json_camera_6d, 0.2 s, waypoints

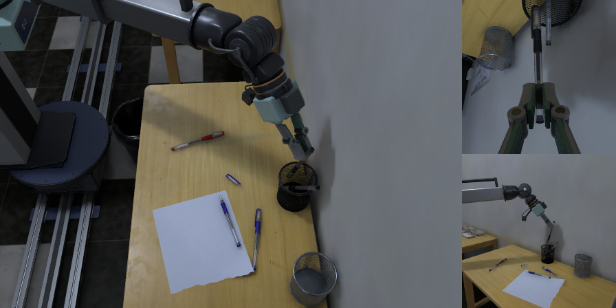R 137 -8 788, 45 81 38, 71 -58 39, 8. Base. Camera 880, -1 -56 -83
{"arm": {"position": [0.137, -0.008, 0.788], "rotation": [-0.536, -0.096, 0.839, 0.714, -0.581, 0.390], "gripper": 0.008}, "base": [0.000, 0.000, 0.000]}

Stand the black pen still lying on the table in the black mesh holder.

{"arm": {"position": [0.137, -0.004, 0.794], "rotation": [-0.538, -0.094, 0.838, 0.713, -0.581, 0.393], "gripper": 0.000}, "base": [0.000, 0.000, 0.000]}
